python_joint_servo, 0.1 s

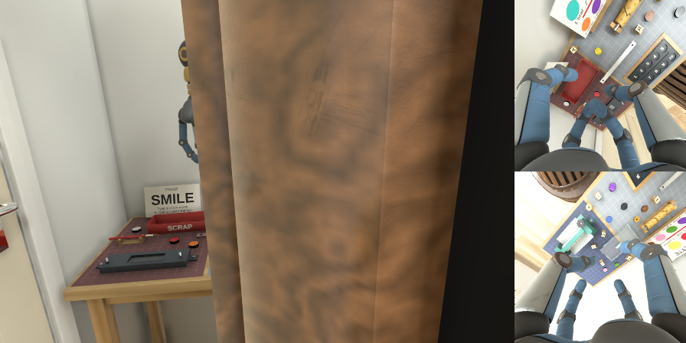R joints 19 50 -82 100 51 -100 47, 581 75 327, 1 4 -100, 90 43 3, 62, tips 0 -26 179, 63 0 185, 0 56 185, -56 0 185. L joints -27 42 99 111 -39 -98 21, 456 557 244, 6 2 -100, 25 -97 0, 33, tips 0 25 179, 68 0 179, 0 -27 179, 11 0 149. Torso joints 629. Camera -249 126 402, 90 35 -25, 35 -94 -6
right.servo_j([0.340, 0.879, -1.426, 1.746, 0.892, -1.750, 0.826])
right.gripper.move(0.062)
right.move_thumb(0.000, -0.026, 0.179)
right.move_index(0.063, 0.000, 0.185)
right.move_middle(0.000, 0.056, 0.185)
right.move_ring(-0.056, 0.000, 0.185)
left.servo_j([-0.465, 0.737, 1.728, 1.931, -0.679, -1.712, 0.370])
left.gripper.move(0.033)
left.move_thumb(0.000, 0.025, 0.179)
left.move_index(0.068, 0.000, 0.179)
left.move_middle(0.000, -0.027, 0.179)
left.move_ring(0.011, 0.000, 0.149)
torso.move(0.629)

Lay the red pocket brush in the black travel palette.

right.servo_j([0.341, 0.878, -1.426, 1.747, 0.892, -1.751, 0.827])
right.gripper.move(0.050)
right.move_thumb(0.000, -0.025, 0.179)
right.move_index(0.059, 0.000, 0.183)
right.move_middle(0.000, 0.043, 0.183)
right.move_ring(-0.043, 0.000, 0.183)
left.gripper.move(0.032)
left.move_ring(0.018, 0.000, 0.140)
